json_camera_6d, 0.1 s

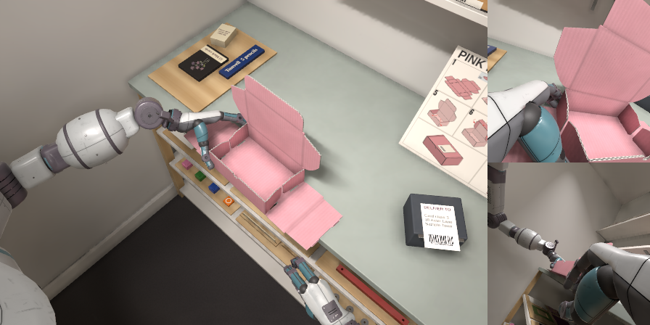R 128 287 1032, -38 -27 88, -35 -84 -41, 25, tips 21 35 153, 30 81 154, 6 80 155. L -39 -40 1194, 61 78 13, -70 61 -35, 119, tips 21 20 147, 31 -147 141, 7 -144 145. Base. Camera 1780, -7 -56 -82
{"right": {"position": [0.128, 0.287, 1.032], "rotation": [-0.857, 0.463, -0.226, -0.347, -0.844, -0.410], "gripper": 0.025, "thumb": [0.021, 0.035, 0.153], "index": [0.030, 0.081, 0.154], "middle": [0.006, 0.080, 0.155]}, "left": {"position": [-0.039, -0.040, 1.194], "rotation": [0.356, -0.126, -0.926, -0.705, 0.615, -0.354], "gripper": 0.119, "thumb": [0.021, 0.020, 0.147], "index": [0.031, -0.147, 0.141], "middle": [0.007, -0.144, 0.145]}, "base": [0.000, 0.000, 0.000]}

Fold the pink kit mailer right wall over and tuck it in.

{"right": {"position": [0.143, 0.291, 1.055], "rotation": [-0.858, 0.462, -0.225, -0.348, -0.844, -0.408], "gripper": 0.025, "thumb": [0.021, 0.036, 0.153], "index": [0.030, 0.080, 0.155], "middle": [0.006, 0.080, 0.154]}, "left": {"position": [-0.039, -0.038, 1.196], "rotation": [0.360, -0.131, -0.924, -0.707, 0.607, -0.362], "gripper": 0.119, "thumb": [0.020, 0.012, 0.149], "index": [0.030, -0.143, 0.143], "middle": [0.005, -0.139, 0.147]}, "base": [0.000, 0.000, 0.000]}
